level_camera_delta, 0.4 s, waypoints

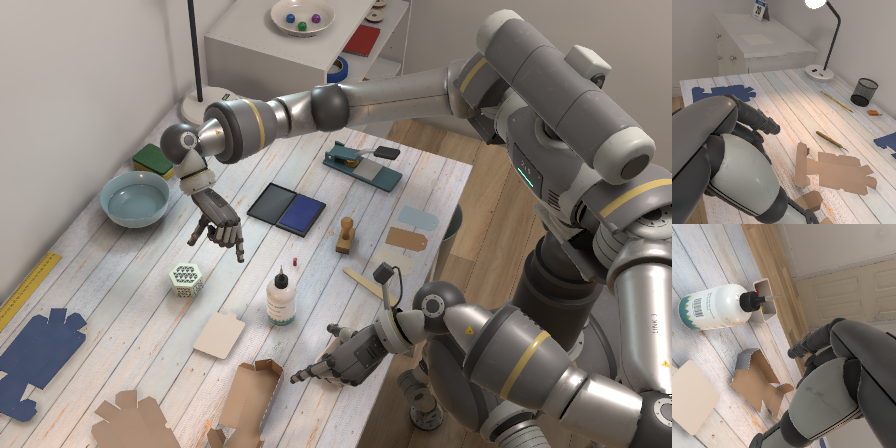R -166 1110 932, -18 87 -46, 93 0 -36, 61, tips 13 -11 103, 13 89 104, 5 37 62, -8 34 56, -18 33 50. L 15 980 631, -62 66 41, 51 -5 86, 61, tips 13 11 103, 13 -89 104, 5 -37 63, -9 -34 56, -18 -33 51. Camera 1297, 4 74 67, 100 -5 0

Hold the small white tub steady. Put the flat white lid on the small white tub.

R494507490499500500501t500500500i501500500m500500500r500500500l500500500 L486512505500508501499t500500500i500500500m500500500r500500500l501500501
